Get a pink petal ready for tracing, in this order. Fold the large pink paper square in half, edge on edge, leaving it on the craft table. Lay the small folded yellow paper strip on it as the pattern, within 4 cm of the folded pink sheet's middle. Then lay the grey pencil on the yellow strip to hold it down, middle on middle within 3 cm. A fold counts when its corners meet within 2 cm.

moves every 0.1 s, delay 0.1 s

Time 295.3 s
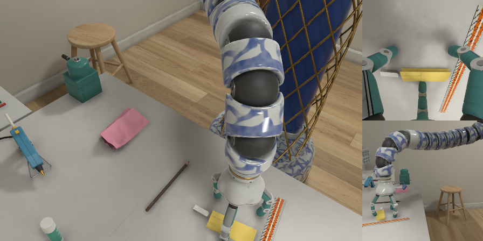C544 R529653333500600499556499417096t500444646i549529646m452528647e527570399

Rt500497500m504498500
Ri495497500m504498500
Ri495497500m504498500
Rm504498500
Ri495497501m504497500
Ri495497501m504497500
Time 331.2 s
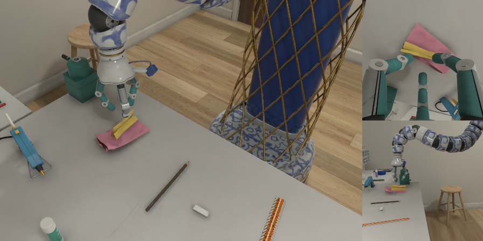C544 R461634398504600493445496417040t500472647i524514646m476514647e512572441

R501501499496475500500
R501501499496475500500
R501500500496475499500
R501500500496475499500
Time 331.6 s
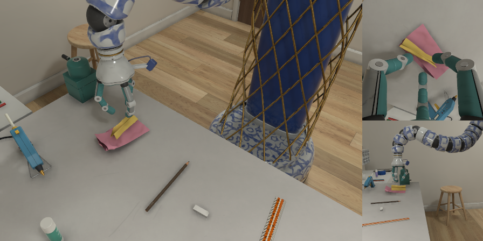C544 R461634398507599490470492405040t500472647i524514646m476514647e510572442

R501500500496475499500
R501501500496475500500
R501502499496477500500
R501506500495484501500
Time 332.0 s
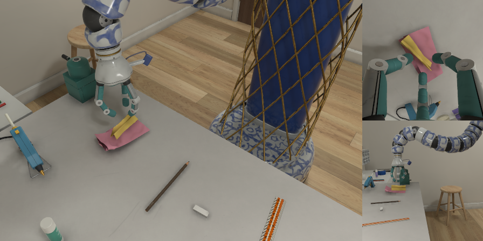C544 R462635398510599488495488401040t500472647i524514646m476514647e508572443

R502510500495492502500
R504512500496497502500
R505512499
R508511497
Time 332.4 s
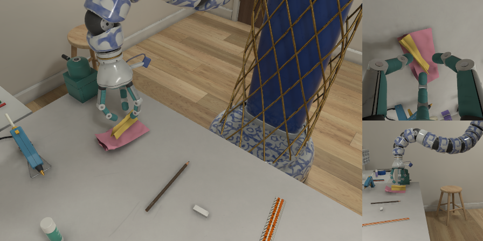C544 R462638398510598484505483402040t500472647i524514646m476514647e509575445

R511511495
R513512494501500500500
R513513494502500499500
R510515495504499498500
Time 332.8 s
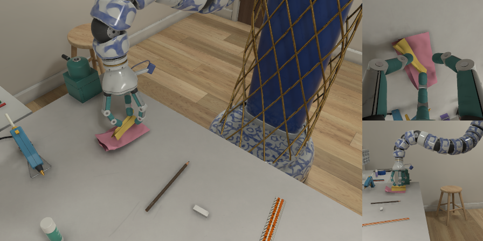C544 R465642396510598484505484402040t500472647i524514646m476514647e511577445

R508517496505499497500
R505517496505499497500
R504516497505499497500
R502514499504500498500
